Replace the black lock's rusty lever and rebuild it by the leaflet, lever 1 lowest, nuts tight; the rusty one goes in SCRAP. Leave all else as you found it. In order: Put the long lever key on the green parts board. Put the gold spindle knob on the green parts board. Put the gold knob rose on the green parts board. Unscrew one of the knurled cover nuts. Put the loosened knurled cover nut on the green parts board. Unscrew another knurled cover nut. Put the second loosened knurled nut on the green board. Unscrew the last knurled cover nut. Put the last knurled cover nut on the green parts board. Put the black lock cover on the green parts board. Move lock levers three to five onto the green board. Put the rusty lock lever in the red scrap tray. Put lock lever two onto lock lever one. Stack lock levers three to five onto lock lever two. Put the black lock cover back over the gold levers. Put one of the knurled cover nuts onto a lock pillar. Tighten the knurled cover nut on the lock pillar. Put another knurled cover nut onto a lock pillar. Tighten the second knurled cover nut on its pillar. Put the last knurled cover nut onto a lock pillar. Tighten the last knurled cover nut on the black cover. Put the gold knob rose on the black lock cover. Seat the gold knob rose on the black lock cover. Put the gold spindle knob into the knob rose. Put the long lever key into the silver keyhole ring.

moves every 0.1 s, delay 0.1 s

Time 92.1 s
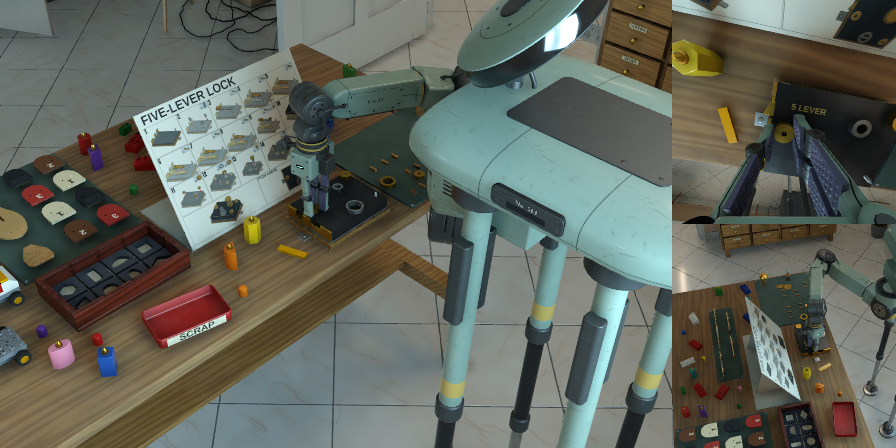C538 R492772609500600500548500588022e574724645

R499500500500442500500e500498500
R499500500500442500500
R499500500500442500500e500503501
R499500500500441500500e501498500
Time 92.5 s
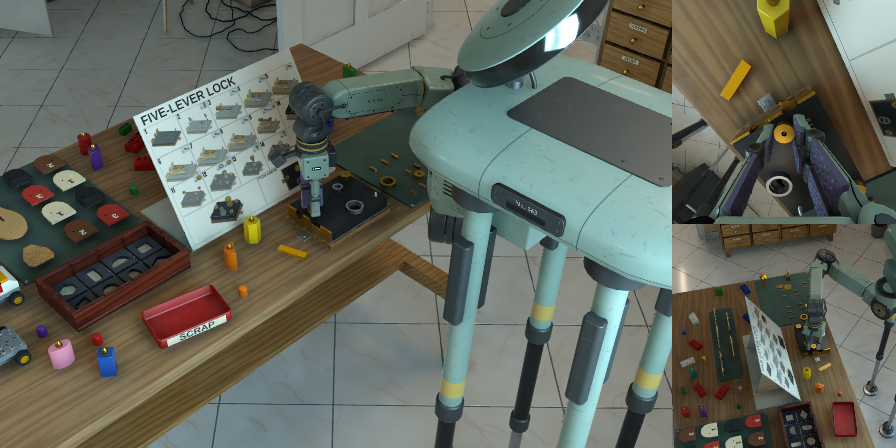C538 R492772609500600500468500595022e573725645

R499500500500441500500e501498500
R499500500500441500500e502493499
R499500499500443500500e501498500
R499500499500441500500e501502501
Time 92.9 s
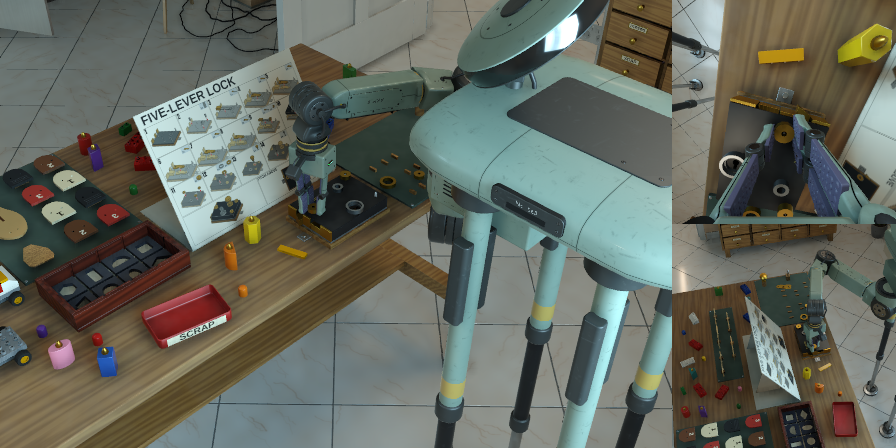C538 R492772609500600500408500540022e573724645

R500500499500441500500e501500500
R500500499500441500500
R500500499500442500500e501500500
R500500499500441500500e500496499
